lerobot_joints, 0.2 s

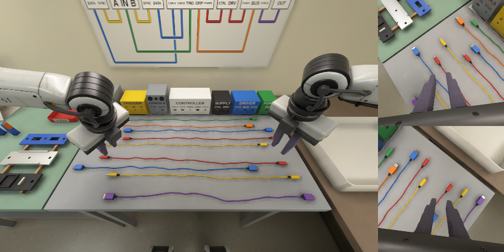R joints 100 59 -99 121 -95 95 -59, 405 -296 116, 7 -20 -98, -87 -49 4, 25. L joints 112 45 -115 126 -98 92 -40, 402 262 114, 18 36 -92, 87 -49 -2, 25. Torso joints 330. Base. Head 0 48. Camera 149 0 497, 67 0 -74, 0 -100 0
{"right_j1.pos": 99.9, "right_j2.pos": 59.2, "right_j3.pos": -98.7, "right_j4.pos": 120.8, "right_j5.pos": -95.1, "right_j6.pos": 95.3, "right_j7.pos": -58.6, "right_grip.pos": 19, "left_j1.pos": 111.7, "left_j2.pos": 44.6, "left_j3.pos": -115.0, "left_j4.pos": 126.0, "left_j5.pos": -97.9, "left_j6.pos": 92.1, "left_j7.pos": -40.4, "left_grip.pos": 19, "t1.pos": 329.8, "forward.pos": 0.0, "left.pos": 0.0, "turn_left.pos": 0.0, "pan.pos": 0.1, "tilt.pos": 47.9}

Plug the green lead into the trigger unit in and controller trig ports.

{"right_j1.pos": 99.6, "right_j2.pos": 56.5, "right_j3.pos": -96.4, "right_j4.pos": 113.9, "right_j5.pos": -92.0, "right_j6.pos": 92.9, "right_j7.pos": -69.5, "right_grip.pos": 19, "left_j1.pos": 112.5, "left_j2.pos": 46.7, "left_j3.pos": -113.9, "left_j4.pos": 122.3, "left_j5.pos": -98.9, "left_j6.pos": 89.5, "left_j7.pos": -52.7, "left_grip.pos": 19, "t1.pos": 329.8, "forward.pos": 0.1, "left.pos": 0.1, "turn_left.pos": 0.0, "pan.pos": 0.1, "tilt.pos": 47.9}
